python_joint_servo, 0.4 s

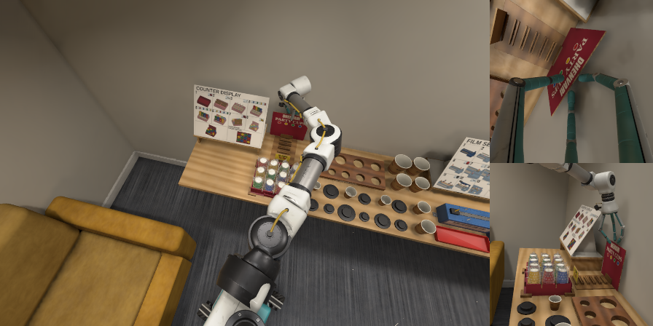R joints 88 97 -107 58 89 -59 38, 239 -978 225, 10 -29 -95, 28 -91 31, 32, tips 0 -23 199, 19 11 199, -19 11 199. Torso joints 514. Base. Head -59 60. Camera 7 -73 1217, 26 -43 -87, -86 -52 0
arm.servo_j([1.543, 1.687, -1.873, 1.018, 1.554, -1.029, 0.657])
arm.gripper.move(0.032)
arm.move_thumb(0.000, -0.023, 0.199)
arm.move_index(0.019, 0.011, 0.199)
arm.move_middle(-0.019, 0.011, 0.199)
torso.move(0.514)
base.move(0.000, 0.000, 0.000)
head.move(-1.029, 1.039)

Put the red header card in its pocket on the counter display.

arm.servo_j([1.525, 1.678, -1.894, 1.020, 1.560, -1.003, 0.679])
arm.gripper.move(0.023)
arm.move_thumb(0.000, -0.018, 0.200)
arm.move_index(0.015, 0.009, 0.200)
arm.move_middle(-0.015, 0.008, 0.200)
